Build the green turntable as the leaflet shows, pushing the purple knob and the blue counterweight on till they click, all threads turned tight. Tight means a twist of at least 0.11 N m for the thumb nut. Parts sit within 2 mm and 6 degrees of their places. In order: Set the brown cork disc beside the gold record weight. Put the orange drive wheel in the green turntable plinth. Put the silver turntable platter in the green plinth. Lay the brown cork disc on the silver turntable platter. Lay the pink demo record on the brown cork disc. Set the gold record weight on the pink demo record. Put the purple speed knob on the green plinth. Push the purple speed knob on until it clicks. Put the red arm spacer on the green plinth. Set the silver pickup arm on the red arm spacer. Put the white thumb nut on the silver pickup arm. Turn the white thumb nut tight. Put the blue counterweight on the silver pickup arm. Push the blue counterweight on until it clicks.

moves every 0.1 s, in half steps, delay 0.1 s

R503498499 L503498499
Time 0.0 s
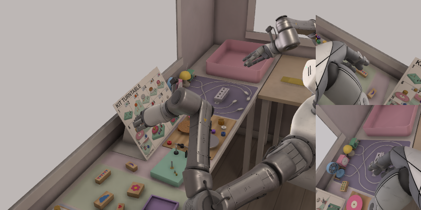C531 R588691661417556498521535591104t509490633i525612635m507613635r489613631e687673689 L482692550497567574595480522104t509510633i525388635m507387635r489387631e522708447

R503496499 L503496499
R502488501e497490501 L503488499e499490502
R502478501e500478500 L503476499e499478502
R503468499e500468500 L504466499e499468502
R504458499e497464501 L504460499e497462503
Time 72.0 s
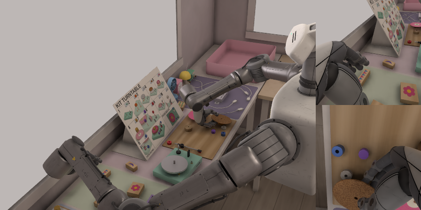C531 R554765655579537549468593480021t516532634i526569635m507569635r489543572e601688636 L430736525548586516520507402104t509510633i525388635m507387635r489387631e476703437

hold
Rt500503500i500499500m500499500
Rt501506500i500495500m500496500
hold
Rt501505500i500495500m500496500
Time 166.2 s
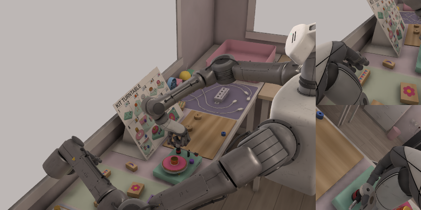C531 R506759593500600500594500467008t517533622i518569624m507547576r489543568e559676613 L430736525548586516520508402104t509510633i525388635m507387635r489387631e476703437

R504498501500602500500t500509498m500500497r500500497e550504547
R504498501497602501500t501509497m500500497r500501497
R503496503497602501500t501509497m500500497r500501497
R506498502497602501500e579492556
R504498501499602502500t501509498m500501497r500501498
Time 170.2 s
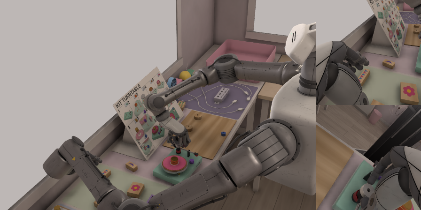C531 R506759593499600498592500460014t516530622i518572624m507547580r489544571e562677616 L430736525548586516520508402104t509510633i525388635m507387635r489387631e476703437

R504496499504442499500t501504500i501495500
Rt500501500i500498499
R502498501t500505498i501495497m500500498r500500499
R502498501500510500500t501509497i502491496m500500496r500500497
R502498501500544500500t501509497i502490496
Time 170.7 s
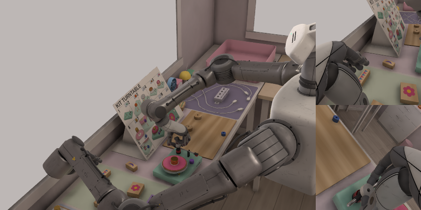C531 R506759593500600500600500493010t517533622i518569623m507547579r489544570e558675611 L430736525548586516520508402104t509510633i525388635m507387635r489387631e476703437

R502498501500580500500t500509498m500500497r500500497
R503498503500598500500t500509498m500500497r500500497e531510528
R503498503500602500500t500509498m500500497r500500497
R504498501499602502500t501509497m500500497r500500497e554504550
R504498501497602501500t501509497m500500497r500501497
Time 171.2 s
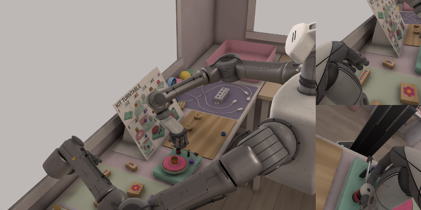C531 R506759593500600501566500425009t517533622i519568623m507547574r489544565e565677618 L430736525548586516520508402104t509510633i525388635m507387635r489387631e476703437

R503498503497602501500e573500556
R504498501497602501500t501509498m500500497r500501497
R506498502499602502500e578482551
R506496502499598502500t501509498m500501497r500501498
R504498501499588504500
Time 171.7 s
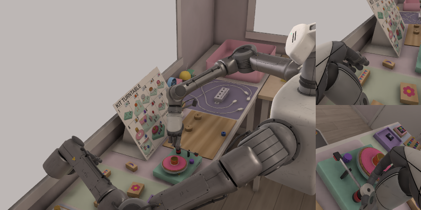C531 R506759594501600501478501402009t517533622i519569623m507548569r489545561e585674633 L430736525548586516520508402104t509510633i525388635m507387635r489387631e476703437

R504498501499576504500e535458521
R503498503499568502500
R504498499499562502500e526484512
R506498495497558503500e554552515
R505498497497558503500e569602509
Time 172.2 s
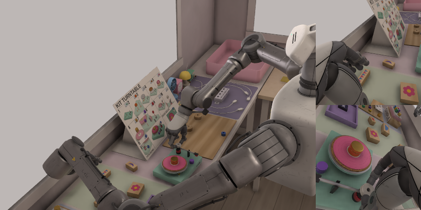C531 R506759594501600501422502437009t517533622i519568623m507548568r489546560e595665639 L430737525548586516520508402104t509510633i525388635m507387635r489387631e476703437

R505500497499568502500
R505500497501586503500
R504498499501576503500t500505498i500495498
R503498499501540504500t500499500i500499500
R503498499501512503500i501500500
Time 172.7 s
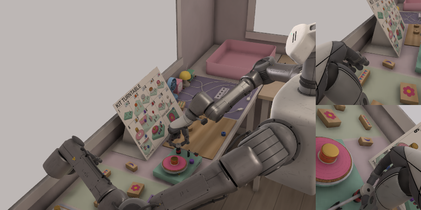C531 R507759594501600499400501495010t517533622i518569624m507548568r489546560e609691637 L430736525548586516520508402104t509510633i525388635m507387635r489387631e476703437

Rt500499500i501501500
hold
Rt500499500i500501500
Rt500497500i499503499
R503500499500476500500
R503500497501436498500i499501500m500499502r500499502
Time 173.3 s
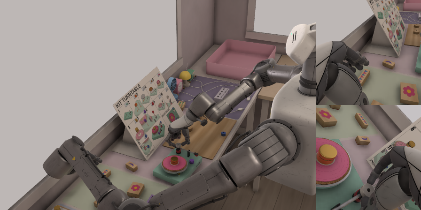C531 R507759594500600500400500495015t516530622i518572623m507548568r489546560e610694637 L430736525548586516520508402104t509510633i525388635m507387635r489387631e476703437

R503498499500416500500m500499506r500499505
R499496502499422502500m500498508r500499506
R499496504500434500500m500499508r500499506
R500494506500438500500m500500506r500499505e441436488
R501494503500434500500r500499504
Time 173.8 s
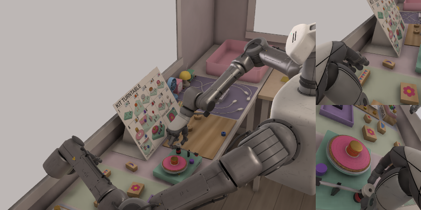C531 R506760594500600501425501434015t516528622i518573624m507546577r489544568e598670640 L430736525548586516520507402104t509510633i525388635m507387635r489387631e476703437

R503496497498430499500
R501496496499422497500m500500501
R501496498501410498500
R501496496501402498500
R503498497499398497500e411524443
